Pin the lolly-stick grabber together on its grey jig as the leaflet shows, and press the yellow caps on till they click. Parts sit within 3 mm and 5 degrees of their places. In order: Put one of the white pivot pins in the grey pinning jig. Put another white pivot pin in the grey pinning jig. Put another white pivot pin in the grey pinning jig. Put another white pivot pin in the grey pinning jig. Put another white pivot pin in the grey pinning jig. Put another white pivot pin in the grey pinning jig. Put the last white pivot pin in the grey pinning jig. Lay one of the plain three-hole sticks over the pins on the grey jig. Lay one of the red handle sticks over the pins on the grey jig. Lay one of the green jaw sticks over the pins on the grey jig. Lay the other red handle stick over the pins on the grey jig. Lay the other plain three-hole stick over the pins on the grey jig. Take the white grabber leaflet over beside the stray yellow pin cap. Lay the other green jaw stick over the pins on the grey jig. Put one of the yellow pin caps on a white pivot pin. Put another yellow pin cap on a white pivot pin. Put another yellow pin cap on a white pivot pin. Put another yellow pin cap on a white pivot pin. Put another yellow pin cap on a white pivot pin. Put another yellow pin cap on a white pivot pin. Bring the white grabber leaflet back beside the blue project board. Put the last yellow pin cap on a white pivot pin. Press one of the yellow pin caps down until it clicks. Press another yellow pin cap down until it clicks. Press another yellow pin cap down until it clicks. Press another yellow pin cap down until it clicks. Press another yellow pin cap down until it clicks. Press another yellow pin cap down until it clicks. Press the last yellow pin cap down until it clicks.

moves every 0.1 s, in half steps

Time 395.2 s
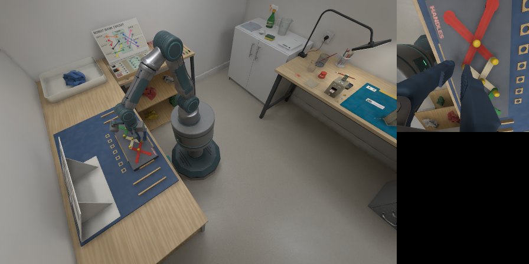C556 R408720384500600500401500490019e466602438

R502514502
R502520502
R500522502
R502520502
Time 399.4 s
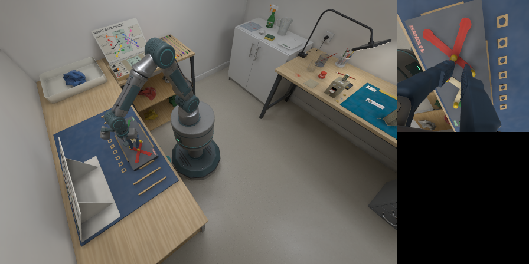C556 R399720372500600500401500490019e457605429

R470506514
R485516508
R496524503
R500524500
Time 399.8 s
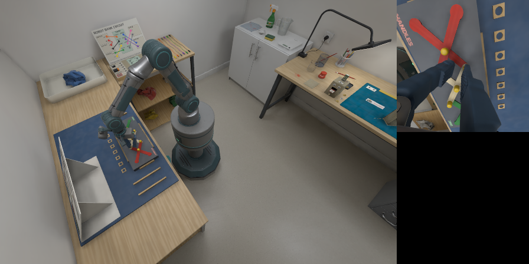C556 R394723374500600500401500490019e454606427

R502522502
hold
hold
R502516502
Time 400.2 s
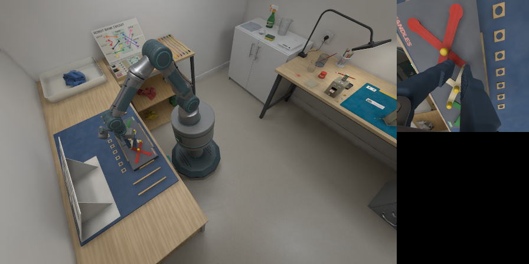C556 R394723374499600499401499490019e453607427

R502512502
R502506502
R502502502
hold
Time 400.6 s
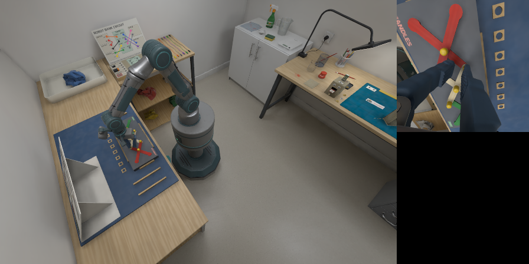C556 R394723374500600500401500490019e453607427

hold
R502494502
R503486508
R502482526
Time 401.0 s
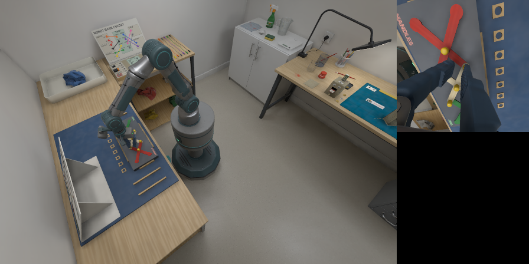C556 R394721375500600500401500490019e454606428

R500484546
R500490559
R500496559
R501500548
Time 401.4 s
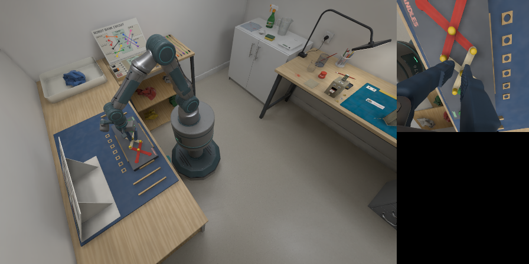C556 R394720386500600499401500490019e458604434

R501506534
R501516518
R501524508
R502524502
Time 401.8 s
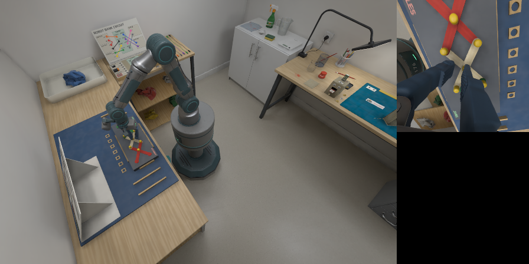C556 R394723389500600499401499490019e458604435

R502522502
hold
hold
R502516502
R502510502
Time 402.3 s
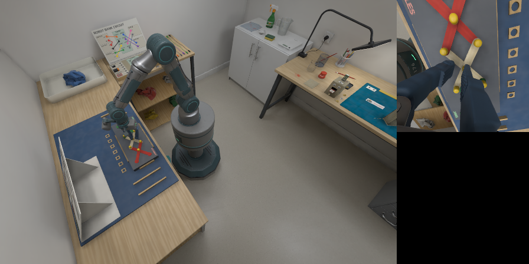C556 R394723389499600499401499490019e457604434

R502506502
R502502502
hold
hold
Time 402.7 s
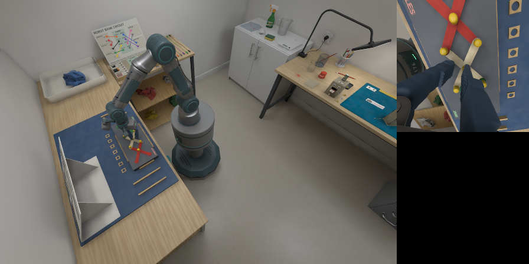C556 R393723389500600500401500490019e457604434

hold
R504502501
R502494502
R503486506
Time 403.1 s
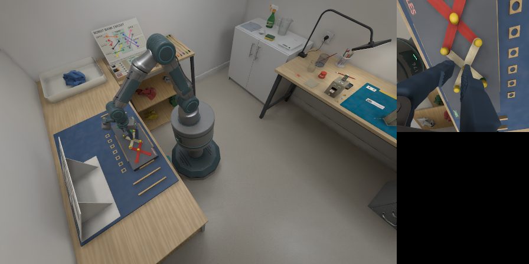C556 R394722389500600500401500490019e458604435

R501482524
R502482546
R500490559
R500496559
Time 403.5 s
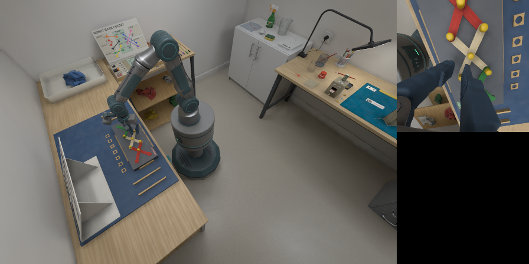C556 R394720398500600499401500490019e461603439

R500502546502500500500
R501506534
R501516518
R501526508
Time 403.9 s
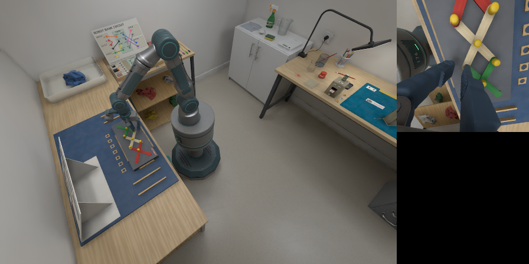C556 R393722404500600500401500490019e462603441

R500524500
R502520502
R502520502
hold
R502516502
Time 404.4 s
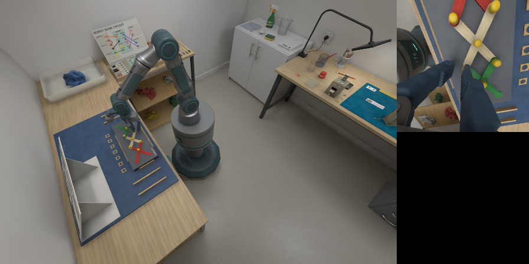C556 R393723404499600500401499490019e461603440

R502510502
R502506502
R504502501
hold
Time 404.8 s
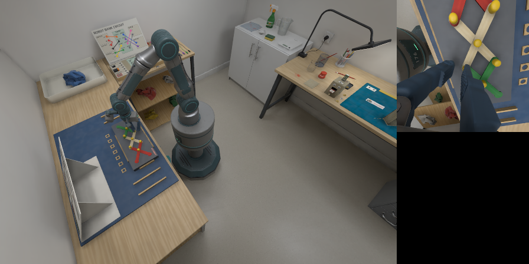C556 R393723404500600500401500490019e461603440

hold
hold
R502500500
R502494500
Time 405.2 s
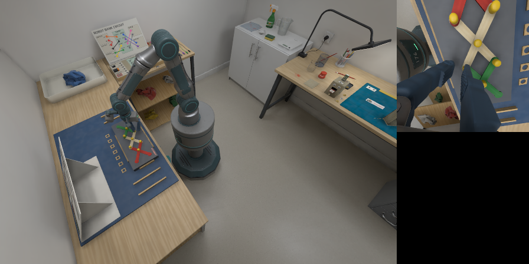C556 R393723404500600500401500490019e462603440

R496486503
R479482509
R460482516
R448490519
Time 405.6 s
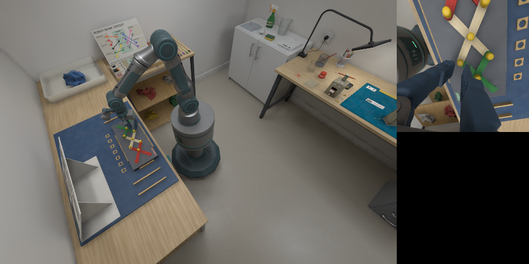C556 R388720406500600500401500490019e460603440

R448496519
R458502516
R469506512
R485516506
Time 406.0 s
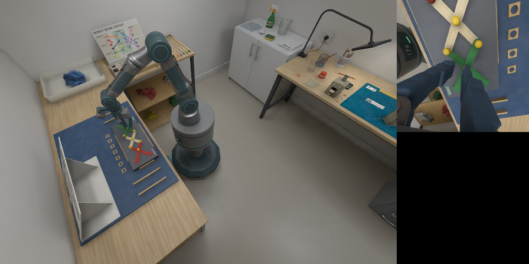C556 R379721409500600500401500490019e454604439

R496526503
R502524500
R504520499
R504520499
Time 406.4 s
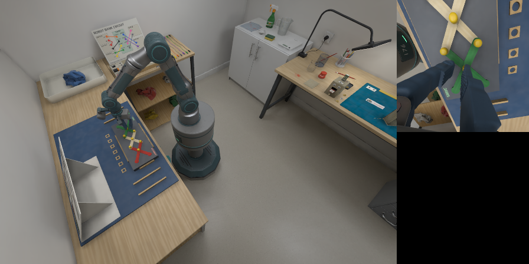C556 R379723409499600500401499490019e452605439

hold
R504516501
R504510501
R504506501
R504502499
hold
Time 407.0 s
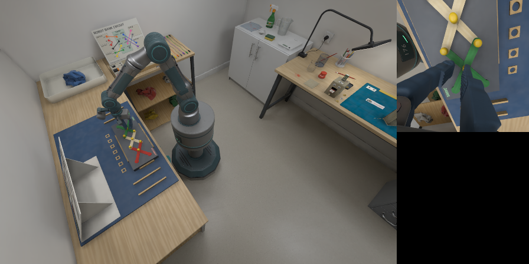C556 R379723409500600500401500490019e452605439

R504502501
hold
hold
hold
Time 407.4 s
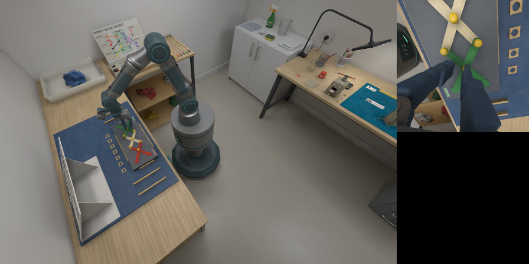C556 R379723409500600500401500490019e452605439

R502494500
R503484495
R505480475
R504484455
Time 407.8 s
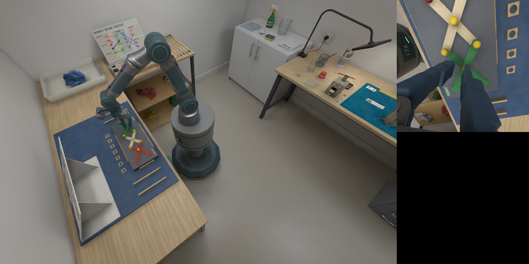C556 R379721407500600500401500490019e453605439

R502492443
R504498443
R504500455
R503506467
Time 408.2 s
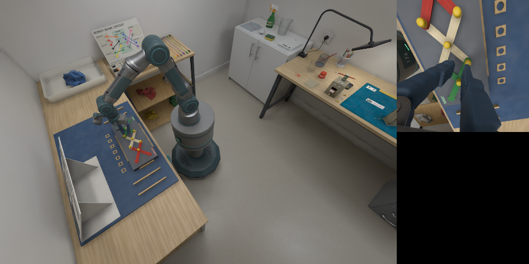C556 R380720396500600501401500490019e451606435

R502516484
R501524494
R502524502
R502520502
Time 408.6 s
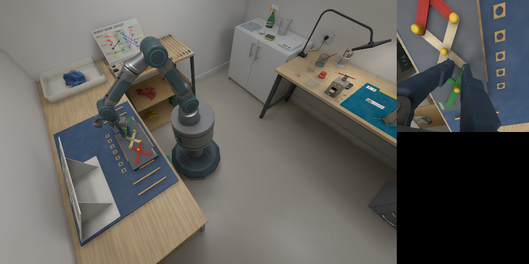C556 R379723394500600500401500490019e449607433

R502520502
hold
R502516502
R502510502
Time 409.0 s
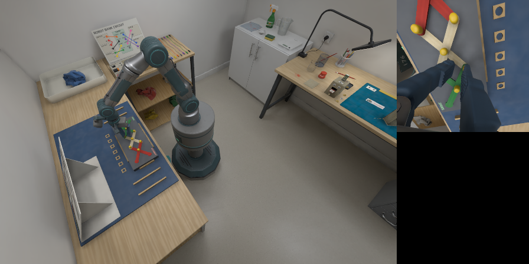C556 R379723394499600500401499490019e449607433

R502506502
R502502502
hold
hold
